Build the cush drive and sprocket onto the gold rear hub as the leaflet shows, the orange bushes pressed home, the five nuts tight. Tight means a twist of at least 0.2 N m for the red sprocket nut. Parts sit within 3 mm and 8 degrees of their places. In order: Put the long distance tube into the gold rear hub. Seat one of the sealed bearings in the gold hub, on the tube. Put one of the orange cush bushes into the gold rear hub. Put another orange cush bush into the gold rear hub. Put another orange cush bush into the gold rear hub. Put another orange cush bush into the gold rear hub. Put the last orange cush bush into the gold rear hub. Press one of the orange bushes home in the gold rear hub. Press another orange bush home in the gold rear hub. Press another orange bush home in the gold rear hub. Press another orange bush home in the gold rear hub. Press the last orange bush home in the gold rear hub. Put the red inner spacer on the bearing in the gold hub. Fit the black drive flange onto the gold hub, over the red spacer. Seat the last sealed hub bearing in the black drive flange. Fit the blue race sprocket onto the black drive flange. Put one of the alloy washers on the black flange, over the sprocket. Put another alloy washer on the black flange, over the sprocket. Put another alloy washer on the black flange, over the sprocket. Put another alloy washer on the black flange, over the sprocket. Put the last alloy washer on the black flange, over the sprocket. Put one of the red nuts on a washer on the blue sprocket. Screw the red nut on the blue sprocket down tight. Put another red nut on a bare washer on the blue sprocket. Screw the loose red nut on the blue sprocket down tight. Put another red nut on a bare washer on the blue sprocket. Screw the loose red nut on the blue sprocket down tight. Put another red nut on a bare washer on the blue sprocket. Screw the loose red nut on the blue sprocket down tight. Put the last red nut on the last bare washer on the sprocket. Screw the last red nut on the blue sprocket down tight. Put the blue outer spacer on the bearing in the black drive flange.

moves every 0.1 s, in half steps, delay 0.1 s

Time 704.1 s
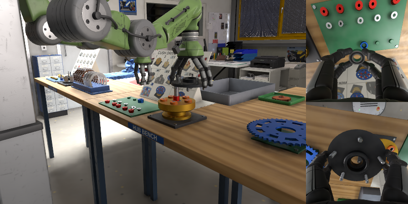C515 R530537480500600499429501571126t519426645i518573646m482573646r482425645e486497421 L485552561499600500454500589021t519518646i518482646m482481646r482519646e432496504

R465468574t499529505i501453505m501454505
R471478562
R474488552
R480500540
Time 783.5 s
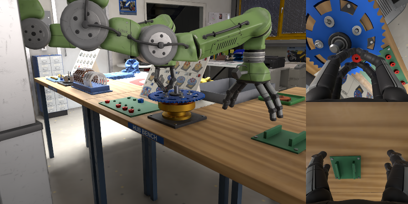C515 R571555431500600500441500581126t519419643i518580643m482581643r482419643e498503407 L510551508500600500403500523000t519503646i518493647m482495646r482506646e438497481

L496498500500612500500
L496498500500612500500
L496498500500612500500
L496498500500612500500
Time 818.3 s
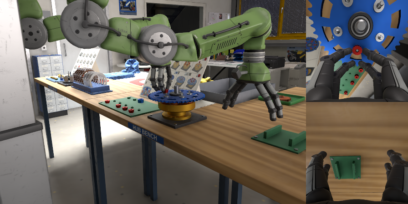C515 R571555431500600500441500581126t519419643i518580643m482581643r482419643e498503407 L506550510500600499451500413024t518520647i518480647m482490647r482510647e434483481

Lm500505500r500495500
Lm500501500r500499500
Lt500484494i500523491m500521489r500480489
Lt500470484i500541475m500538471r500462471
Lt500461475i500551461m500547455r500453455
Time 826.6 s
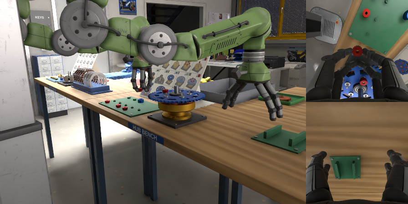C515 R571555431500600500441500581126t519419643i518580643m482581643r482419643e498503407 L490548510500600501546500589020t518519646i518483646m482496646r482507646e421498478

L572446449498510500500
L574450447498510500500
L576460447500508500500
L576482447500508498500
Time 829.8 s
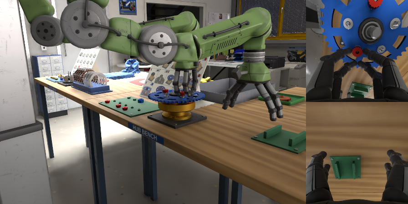C515 R571555431500600500441500581126t519419643i518580643m482581643r482419643e498503407 L529551484500600500560500580027t518522646i518479647m482492646r482511646e453491474

Lt500502500i500497500m500486500r500510500
Lt500498500i500501500r500507500
L496498502
L488498508
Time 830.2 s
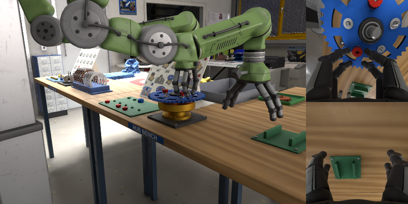C515 R571555431500600500441500581126t519419643i518580643m482581643r482419643e498503407 L529551484500600500560500580030t518523646i518477647m482479646r482521646e453491474

L480496512
L480498512
L484498510t500498500i500502500m500502500r500498500
L488498506t500496500i500505500m500504500r500496500
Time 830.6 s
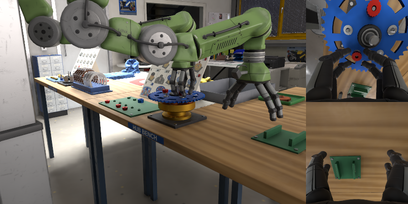C515 R571555431500600500441500581126t519419643i518580643m482581643r482419643e498503407 L526551487500600500560500580028t518522646i518478646m482479646r482521646e450492475

Lt500496500
Lt500496500i500505500m500504500r500496500
Lt500496500i500505500m500504500r500496500
Lt500496500i500505500m500504500
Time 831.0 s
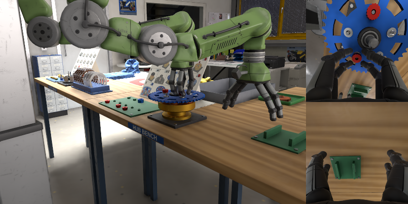C515 R571555431500600500441500581126t519419643i518580643m482581643r482419643e498503407 L526550487500600500560500580017t518517646i518484647m482483646r482516646e449492475

Lt500496500i500505500m500504500r500496500
Lt500496500i500505500m500504500r500496500
Lt500496500i500505500m500504500
Lt500496500i500505500m500504500r500496500
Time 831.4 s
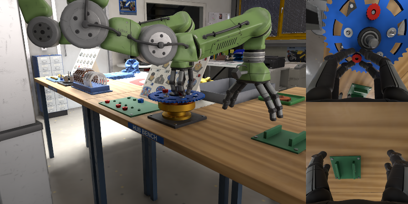C515 R571555431500600500441500581126t519419643i518580643m482581643r482419643e498503407 L525550487500600500560500580007t518512646i518489647m482488646r482512646e449492475

Lt500496500i500505500m500504500r500496500
Lt500496500i500505500m500505500
Lt500496500i500504500m500505500r500496500
Lt500496500m500505500r500496500
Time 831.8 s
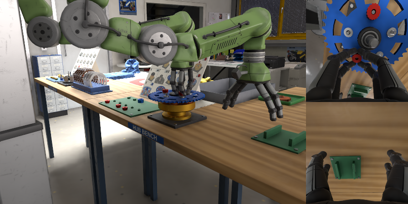C515 R571555431500600500441500581126t519419643i518580643m482581643r482419643e498503407 L526550487500600500560500580000t518508647i518493647m482492647r482509646e449492475

L498500500500506500500r500496500
L498500500500538500500t500496498i500507497m500506497r500496498
L496500500500576500500t500490495i500517492m500516492r500486493
L496498500500592500500t500487494i500521489m500519490r500482491
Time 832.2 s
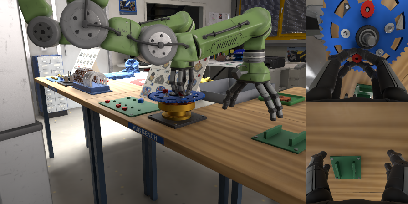C515 R571555431500600500441500581126t519419643i518580643m482581643r482419643e498503407 L526551487499600500580501560000t518506646i518494647m482495646r482507646e450493475

L496498500500594498500t500487494i500521489m500519491r500481491
L498498500500596498500t500486492i500523487m500520489r500479489
L496498500500596500500t500484492i500525486m500522488r500478488
L496498500500594500500t500484491i500526485m500523486r500477487
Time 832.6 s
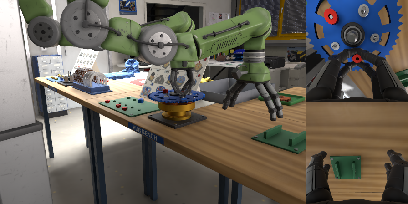C515 R571555431500600500441500581126t519419643i518580643m482581643r482419643e498503407 L525551487500600500600500493000t519505646i518495647m482496646r482506646e450497475

L498498500500588498500
L498498500500556498500t499490494i500518490m500516491r500483491
L496498500500520500500t499500498i500504496m500502497r500496497
Lt499507500i500494499m500492500r500505500
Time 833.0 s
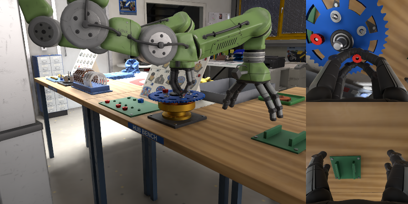C515 R571555431500600500441500581126t519419643i518580643m482581643r482419643e498503407 L526551487500600500588500452000t519506646i518495647m482495646r482507646e450499475

Lt500507501i500492500m500492501r500506501
Lt500506501m500493501r500506501
Li500496501
hold
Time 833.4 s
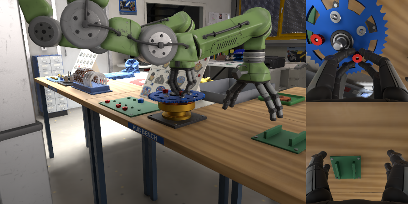C515 R571555431500600500441500581126t519419643i518580643m482581643r482419643e498503407 L526551487500600500588500452010t518513646i518487647m482487646r482513647e450498475

L498498500
Le502510500
hold
hold
hold
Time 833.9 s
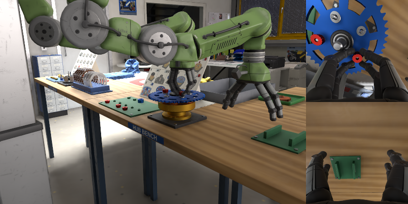C515 R571555431500600500441500581126t519419643i518580643m482581643r482419643e498503407 L526551487500600500588500453010t518513646i518487647m482487646r482513647e450499475

L496498498500450500500
L496498498500400500500
L496498500500382500500
L498498500500380500500
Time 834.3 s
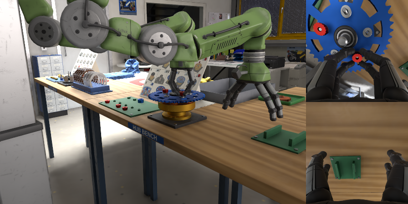C515 R571555431500600500441500581126t519419643i518580643m482581643r482419643e498503407 L526551487500600500600500497010t518513646i518487647m482487646r482513647e450496475

L498498500500380500500
L496498500502382500500
L496498500500380500500e502488500
L498498500500380500500
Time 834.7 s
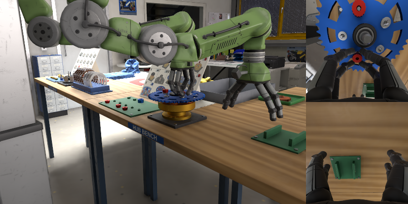C515 R571555431500600500441500581126t519419643i518580643m482581643r482419643e498503407 L526550487499600500565500576010t518513646i518487647m482487646r482513647e449493475

L498500500500380500500
L496498500500380500500
L496498500500380500500
L496498500500380500500
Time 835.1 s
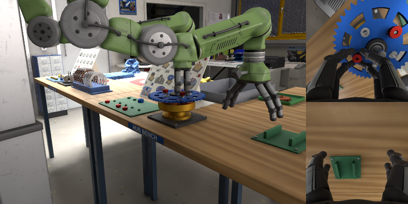C515 R571555431500600500441500581126t519419643i518580643m482581643r482419643e498503407 L526551487499600500481500598010t518513646i518487647m482487646r482513647e449489475

L496498500500380500500
L496498500500380500500
L496500500500380500500
L498500502500380500500
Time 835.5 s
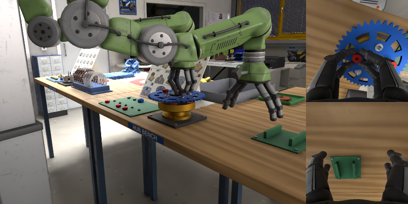C515 R571555431500600500441500581126t519419643i518580643m482581643r482419643e498503407 L525551487499600500411500546010t518513646i518487647m482487646r482512646e449484475

L498498502500380500500
L498496500500382498500
L496498498500380500500
L496498498500380500500
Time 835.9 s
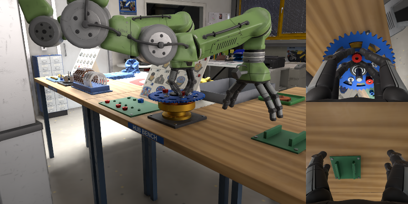C515 R571555431500600500441500581126t519419643i518580643m482581643r482419643e498503407 L526550487500600499409500460010t518513646i518487647m482487646r482513646e449481475

L496498500500380500500
L496500500500380500500
L496500500500378500500
L496498500502380500500t500498500i500503500m500502500r500498500
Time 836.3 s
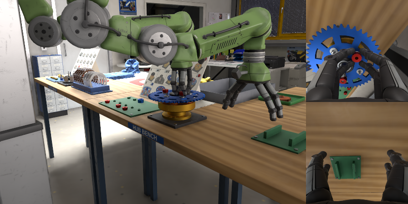C515 R571555431500600500441500581126t519419643i518580643m482581643r482419643e498503407 L526550487500600499475500403010t518513646i518487647m482488646r482513646e449481475

L496500502502380500500t500495500i500505500m500504501r500495500
L498498500500388500500i500505500
L496498500500428500500t500495500i500506500m500505500r500495500
L496498500t500498500i500505500m500506500r500495500
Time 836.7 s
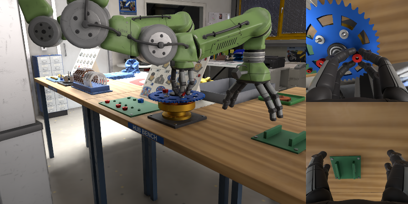C515 R571555431500600500441500581126t519419643i518580643m482581643r482419643e498503407 L526550487500600500554500416002t518509647i518491647m482491647r482509647e449481475

Li500502499m500503499r500499500
Lt500493497i500509496m500510496r500491496
L496498498500508498500t500489495i500516492m500516492r500484492
L496498500500550498500t500487494i500519491m500518491r500482491
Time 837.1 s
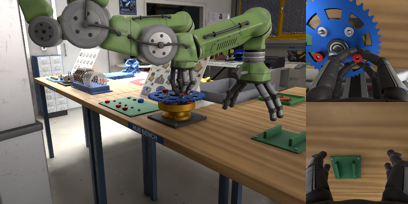C515 R571555431500600500441500581126t519419643i518580643m482581643r482419643e498503407 L526551487500600501558501418000t519507646i518494647m482495647r482507646e449482475

L496498500500594500500i500518491
L496498498500616500500t500487494i500520490m500519490r500480490
L496498498500620500500t500486493i500522488m500521488r500478488
L496498498500620500500t500484491i500524486m500523486r500476486
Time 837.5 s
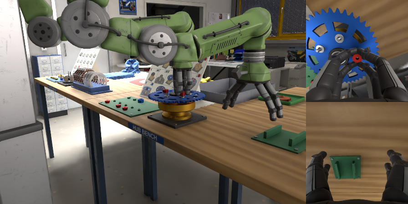C515 R571555431500600500441500581126t519419643i518580643m482581643r482419643e498503407 L526551487501600500493500400000t519505646i518495646m482496646r482506646e449485475

L496498500500620500500t499485492
L496498500500620500500
L496498500500622500500
L496498500500620500500
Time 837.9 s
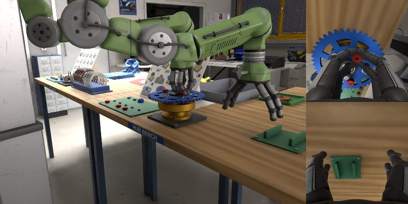C515 R571555431500600500441500581126t519419643i518580643m482581643r482419643e498503407 L526551487500600500418500443000t519505646i518495646m482496646r482506646e449488475

L496498500500620500500t500485492
L496498500500620500500
L496498500500620500500
L498498500500620500500
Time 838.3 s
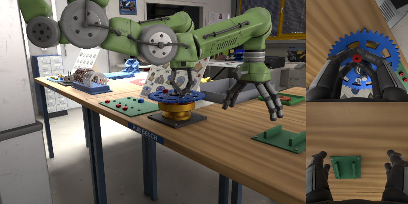C515 R571555431500600500441500581126t519419643i518580643m482581643r482419643e498503407 L526551487500600500404500529000t519505646i518495646m482496646r482506646e449492475

L498498500500620500500
L496498500500620500500
L496498500500620500500
L496498500500620500500
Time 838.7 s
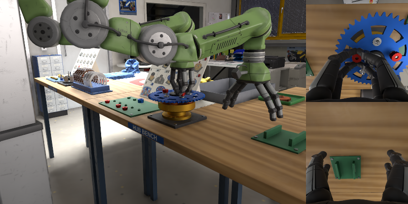C515 R571555431500600500441500581126t519419643i518580643m482581643r482419643e498503407 L526551487500600499463500593000t519505646i518495646m482496646r482506646e450495475

L496498500500620500500
L496498500500620500500
L496498500500620500500
L496498500500620498500
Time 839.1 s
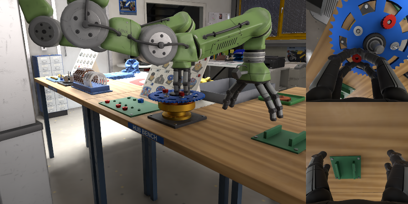C515 R571555431500600500441500581126t519419643i518580643m482581643r482419643e498503407 L526551487499600500549501587000t519505646i518495646m482496646r482506646e450498475

L496498500500620498500
L496498500500620500500r500476487
L496498500500620500500
L496498500500620500500
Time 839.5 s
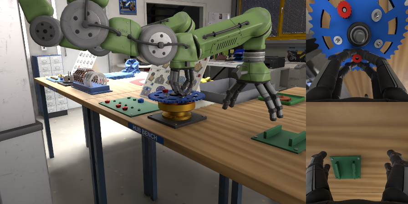C515 R571555431500600500441500581126t519419643i518580643m482581643r482419643e498503407 L526551487499600500599501516000t519505646i518495646m482496646r482506646e451502475

L496498500500612498500m500523487r500477487
L496498500500572498500t500490495i500517491m500516491r500483491
L496498500500526500500t500500499i500503497m500502497r500496497
Lt499507501i500494500m500492500r500506500
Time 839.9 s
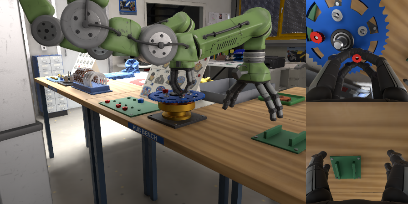C515 R571555431500600500441500581126t519419643i518580643m482581643r482419643e498503407 L526551487500600500588500453000t519505646i518495646m482496646r482506646e451504475

Lt499507501i500492501m500492501r500507501
L498498500i500493501r500506501
Lt500503500
Le508536500
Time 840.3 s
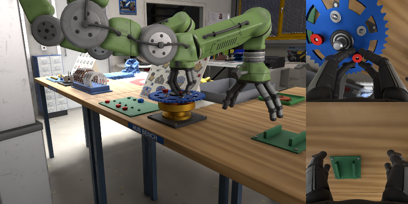C515 R571555431500600500441500581126t519419643i518580643m482581643r482419643e498503407 L526551487500600500588500453009t518512647i518488647m482488647r482512647e451504475

Lm500499500
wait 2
L496498500500450500500
L496498500500400500500
L496498500500382500500
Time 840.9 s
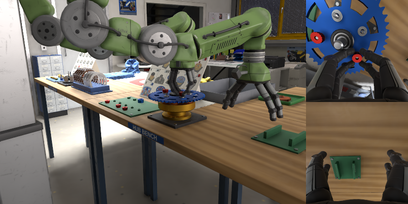C515 R571555431500600500441500581126t519419643i518580643m482581643r482419643e498503407 L525551487500600500597501476011t518513646i518487647m482487647r482513647e451502475

L498498500500380500500
L498498500500378500500
L498498500500380500500
L496498500502380500500
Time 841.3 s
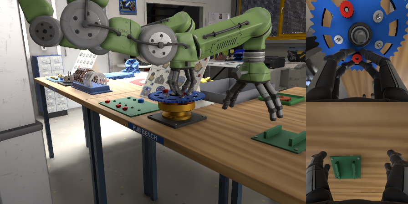C515 R571555431500600500441500581126t519419643i518580643m482581643r482419643e498503407 L526551487499600500579501561010t518513646i518487647m482487647r482513647e450498475

L496498498502380500500
L496500498500380500500
L498498500500380500500
L498498502500382500500e502488502
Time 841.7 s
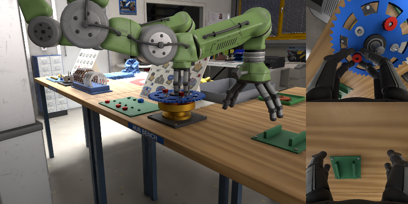C515 R571555431500600500441500581126t519419643i518580643m482581643r482419643e498503407 L525551487499600500502500600011t518513646i518487647m482487647r482513647e450494475

L498498500500380498500
L496498500500380498500
L496498500500380500500
L496500500500380500500
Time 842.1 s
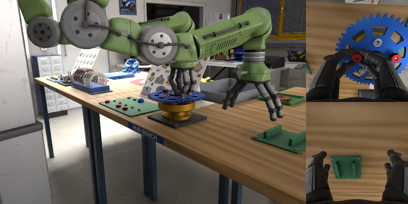C515 R571555431500600500441500581126t519419643i518580643m482581643r482419643e498503407 L526550487500600500423500564011t518513646i518487647m482487647r482511646e449490475

L496500500500380500500e502488502
L496498500500380500500e500498502
L496498500500380500500
L496498500500380498500
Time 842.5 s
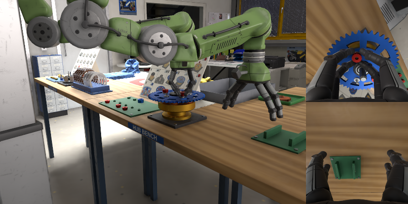C515 R571555431500600500441500581126t519419643i518580643m482581643r482419643e498503407 L526551487500600500402500480011t518513646i518487647m482487647r482513646e449488475

L498498500500380498500
L496500500500380500500
L498498500500380500500
L498498500500380500500
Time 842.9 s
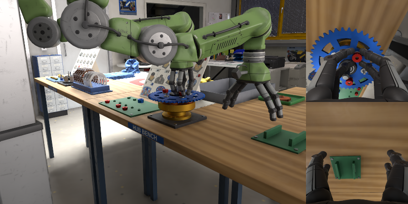C515 R571555431500600500441500581126t519419643i518580643m482581643r482419643e498503407 L525551487500600500454500411011t518513646i518487647m482487647r482513646e449484475

L496498500500380500500t500498500i500503500m500503500r500497500
L494500500500380500500t500495500i500505500m500504500r500495500
L496498500500388498500i500505500m500505500
L496498500500430500500t500495500i500506500m500505500r500495500
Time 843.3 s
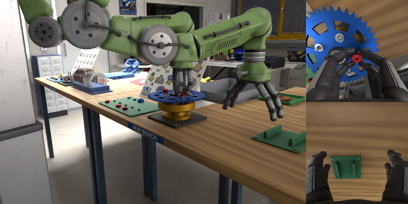C515 R571555431500600500441500581126t519419643i518580643m482581643r482419643e498503407 L526551487500600500540500409005t518510646i518490647m482490647r482510647e449482475

L496500500500474500500t500495500i500506500m500505500r500495500
Lt500498499i500504499m500503499r500497499
Lt500493497i500511495m500511495r500489495
L496498500500510500500t500488494i500517491m500518491r500482491
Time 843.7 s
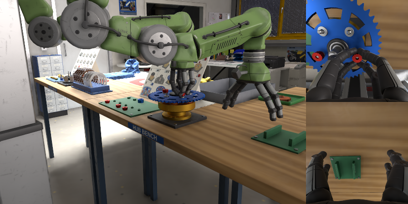C515 R571555431500600500441500581126t519419643i518580643m482581643r482419643e498503407 L526551487500600500559500419000t518507647i518493647m482493647r482507647e449482475

L498498500500550500500t500487494i500519490m500519491r500481491
L498498500500594500500t500487494m500518491
L496498500500616500500t500487494i500520490m500519490r500480490
L496498500500620498500t500486493i500522488m500521488r500478488
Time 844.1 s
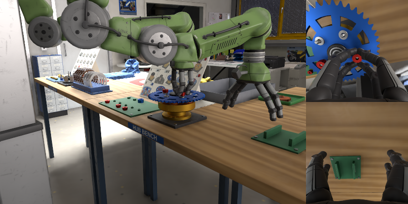C515 R571555431500600500441500581126t519419643i518580643m482581643r482419643e498503407 L526551487500600500516500401000t519505646i518494646m482496646r482506646e449484475

L496498500500622498500t500484491i500524486m500523486r500476486
L496498500500620500500r500475486
L496498500500620500500
L498498500500620500500
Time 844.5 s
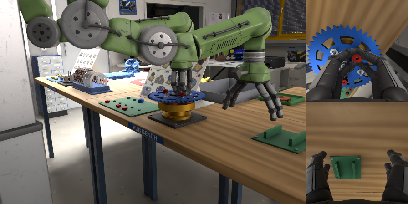C515 R571555431500600500441500581126t519419643i518580643m482581643r482419643e498503407 L526551487500600500433500426000t519504646i518494646m482496646r482506646e449488475

L496498500500620500500
L496498500500620500500
L496498500500620500500
L496498500500620500500
